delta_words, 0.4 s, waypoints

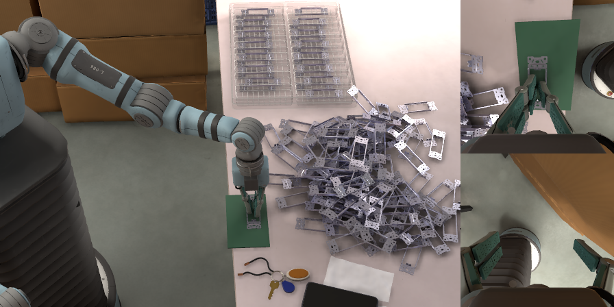R -422 1429 703, 0 100 0, -67 0 -74, 120. L 43 1399 1098, 6 99 -10, -100 6 -2, 9. Camera 1420, -1 74 67, 100 1 0

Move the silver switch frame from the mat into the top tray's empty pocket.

R right 0 tipaway 0 L up 14 tipaway 0 open 1
